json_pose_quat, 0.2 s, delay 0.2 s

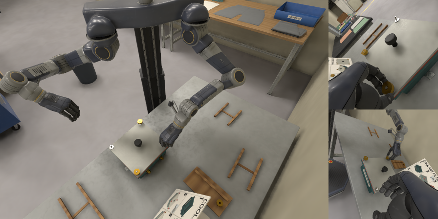R 270 -434 322, 0 -1 -100, 26 97 -1, 40, tips 15 19 124, 21 74 126, 4 74 125, -13 75 122, -28 76 109. L 417 -12 123, 2 0 -100, -37 93 -1, 13, tips 22 -33 123, 23 -70 126, 6 -52 123, -10 -43 56, -22 -42 51. Base. Camera 855 -88 916, -64 10 -76, 22 97 -5
{"right": {"position": [0.270, -0.434, 0.322], "rotation": [0.001, -0.132, -0.991, 0.004], "gripper": 0.040, "thumb": [0.015, 0.019, 0.124], "index": [0.021, 0.074, 0.126], "middle": [0.004, 0.074, 0.125], "ring": [-0.013, 0.075, 0.122], "little": [-0.028, 0.076, 0.109]}, "left": {"position": [0.417, -0.012, 0.123], "rotation": [0.012, -0.188, 0.982, -0.001], "gripper": 0.013, "thumb": [0.022, -0.033, 0.123], "index": [0.023, -0.070, 0.126], "middle": [0.006, -0.052, 0.123], "ring": [-0.010, -0.043, 0.056], "little": [-0.022, -0.042, 0.051]}, "base": [0.000, 0.000, 0.000]}

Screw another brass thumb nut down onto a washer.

{"right": {"position": [0.267, -0.434, 0.322], "rotation": [0.000, -0.132, -0.991, 0.004], "middle": [0.004, 0.073, 0.125], "little": [-0.028, 0.077, 0.109]}, "left": {"position": [0.397, -0.021, 0.124], "rotation": [0.000, -0.154, 0.988, -0.001], "gripper": 0.000, "thumb": [0.019, -0.064, 0.109], "index": [0.021, -0.048, 0.119], "middle": [0.006, -0.044, 0.117]}}
